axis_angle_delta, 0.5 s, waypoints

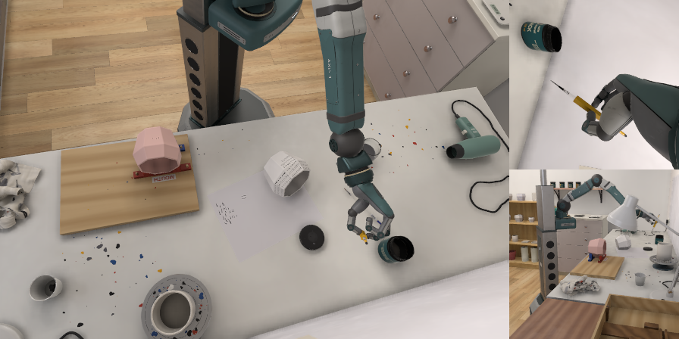R 710 -406 212, 31 -78 -55, 95 23 21, 3, tips 18 31 106, 19 55 108, 6 42 69. Base. Camera 515 -713 891, -15 37 -91, 78 61 12

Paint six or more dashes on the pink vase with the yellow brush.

position: -12.3 -4.4 -1.0; rotation: 0.53 -0.12 -0.84 13.1; gripper: 0.1; thumb: 0.0 0.1 -0.1; index: 0.0 -0.2 -0.1; middle: 0.0 0.0 0.0
base: 0.0 0.0 0.0
